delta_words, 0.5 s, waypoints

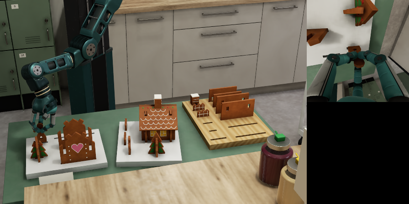R -456 931 1516, -27 96 1, -92 -26 29, 5, tips 0 -9 150, 7 4 151, -13 8 153. Base. Camera 1030, 0 47 88, 100 1 0

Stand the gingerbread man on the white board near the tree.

R down 6 away 6 tipaway 1 ccw 1 close 5t500505498i488493492m517490490 B500500500
